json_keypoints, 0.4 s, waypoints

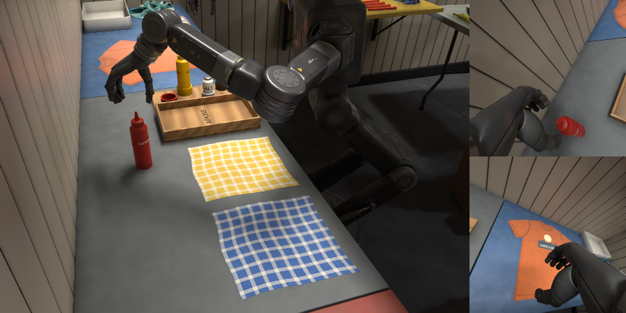R 414 -398 241, 0 0 -100, 98 -18 0, 54, tips 15 12 124, 21 81 126, 4 81 125, -12 82 122, -28 84 109. L 573 323 220, 0 0 -100, -96 27 0, 62, tips 15 -8 124, 21 -85 126, 4 -85 126, -12 -86 122, -28 -88 110. Base. Camera 347 1273 688, -3 -82 -57, -100 4 0
{"right": {"points": [413.3, -398.7, 361.5, 377.1, -391.4, 241.4, 450.0, -404.9, 241.5], "thumb": [15.0, 12.2, 124.5], "index": [21.0, 81.4, 125.5], "middle": [4.1, 81.4, 125.4], "ring": [-12.4, 82.1, 121.7], "little": [-27.5, 84.2, 108.8]}, "left": {"points": [573.2, 322.5, 339.7, 533.8, 333.7, 219.6, 612.9, 311.8, 219.7], "thumb": [15.2, -8.1, 124.3], "index": [20.8, -85.3, 125.6], "middle": [4.0, -85.1, 125.5], "ring": [-12.4, -85.7, 122.0], "little": [-27.9, -87.7, 109.5]}, "base": [0.0, 0.0, 0.000]}

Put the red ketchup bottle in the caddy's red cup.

{"right": {"points": [413.3, -398.6, 361.5, 377.0, -391.3, 241.4, 450.1, -404.9, 241.5], "thumb": [15.1, 11.9, 124.5], "index": [21.0, 80.7, 125.6], "middle": [4.1, 81.8, 125.4], "ring": [-12.4, 81.9, 121.7], "little": [-27.5, 83.7, 109.4]}, "left": {"points": [573.3, 324.8, 235.1, 533.6, 336.1, 115.1, 613.0, 314.1, 115.1], "thumb": [15.3, -8.2, 124.3], "index": [20.7, -85.5, 125.6], "middle": [4.1, -85.1, 125.5], "ring": [-12.4, -86.5, 121.9], "little": [-27.8, -87.7, 109.5]}, "base": [0.1, 0.0, 0.000]}
